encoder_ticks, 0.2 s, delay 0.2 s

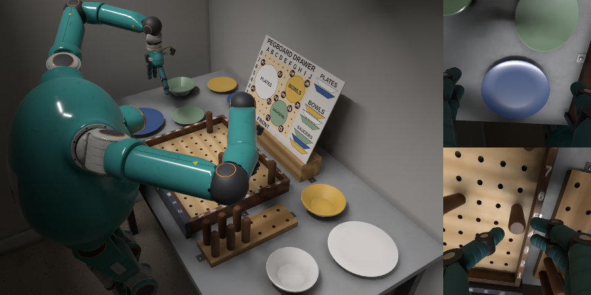R joints 75 77 -57 117 -85 93 -46, 398 -269 138, -1 -1 -100, 23 -97 0, 31, tips 0 -24 146, 12 24 147, -12 24 146. L joints 94 91 -80 121 -77 83 -41, 374 316 166, 0 0 -100, 0 -100 0, 126, tips 0 75 145, 12 -74 147, -12 -74 147. Torso joints 481. Base. Camera -107 -1063 974, 38 69 -62, 87 -49 -2
2898,2924,1402,3384,1079,3102,1528,31,0,-24,146,12,24,147,-12,24,146,3119,3088,1141,3425,1176,2995,1587,126,0,75,145,12,-74,147,-12,-74,147,481,0,0,2048

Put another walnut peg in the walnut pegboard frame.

2907,2932,1408,3364,1092,3112,1666,32,0,-24,146,12,24,147,-12,24,146,3119,3088,1141,3425,1176,2995,1587,126,0,75,145,12,-74,147,-12,-74,147,481,0,0,2048
